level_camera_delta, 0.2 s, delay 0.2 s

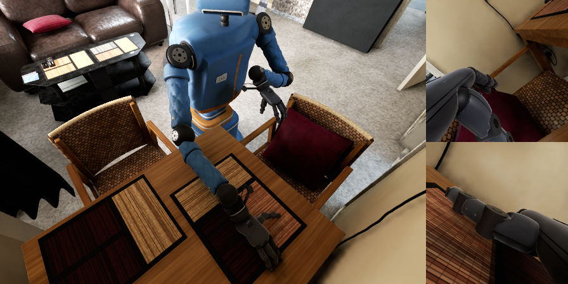R 159 770 153, 27 89 -36, 54 -45 -71, 52, tips 116 36 57, 29 104 124, 6 106 125, -18 107 121. L 281 743 751, 16 97 -20, -61 26 75, 96, tips 17 13 122, 29 -106 123, 6 -107 125, -18 -107 121. Camera 757, -1 79 62, 100 1 0

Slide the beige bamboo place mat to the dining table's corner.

R469503547504499503495t500500501i500501499m500495499r500500500 L499499500500500500500
